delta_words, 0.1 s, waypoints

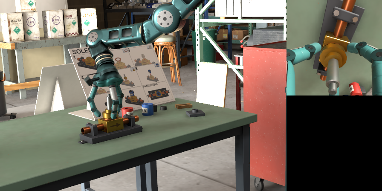R -131 364 1538, 0 100 0, -41 0 91, 56, tips 0 -37 152, 31 18 153, -32 18 153. Base. Camera 444, -1 20 98, 100 5 0

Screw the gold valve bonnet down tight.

R right 1 away 1 tipaway 0 close 1t500501500i499499499m500500500 B500500500
